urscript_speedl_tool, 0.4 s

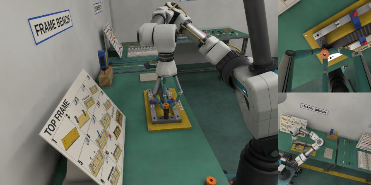R 86 426 688, 0 100 1, 84 0 54, 22, tips 0 -18 199, 15 10 199, -13 10 198. Base. Camera 510, -3 46 89, 100 7 0

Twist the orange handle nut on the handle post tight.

speedl(in_tool([0.000, 0.000, 0.000, 0.00, 0.00, 0.00]), a=5)
rq_move(211)
set_thumb([0.000, -0.025, 0.004])
set_index([0.027, 0.013, 0.006])
set_middle([-0.022, 0.020, 0.006])
set_base([0.000, 0.000, 0.000])
